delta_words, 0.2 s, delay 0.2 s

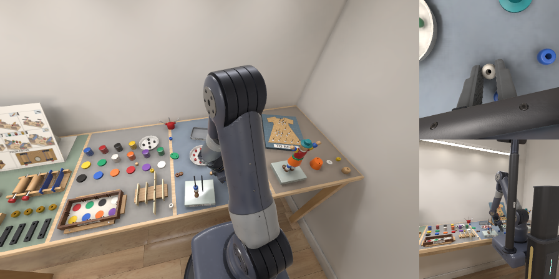R 99 684 381, 45 89 7, 15 0 -99, 19. Base. Camera 700, 0 74 67, 100 0 0

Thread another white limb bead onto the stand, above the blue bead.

R up 21 near 1 cw 1 close 9 B500500500
